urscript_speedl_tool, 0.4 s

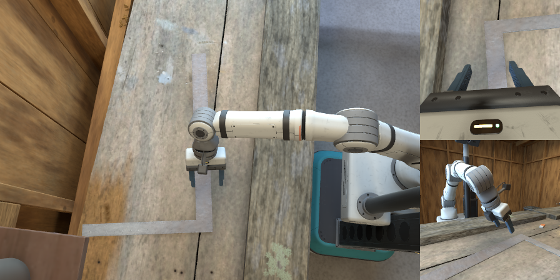R -21 1094 155, 2 84 -55, -100 0 -4, 72. Camera 1175, -1 97 25, 100 1 0

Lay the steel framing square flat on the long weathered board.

speedl(in_tool([0.014, 0.012, 0.029, 0.00, 0.00, 0.00]), a=5)
rq_move(88)
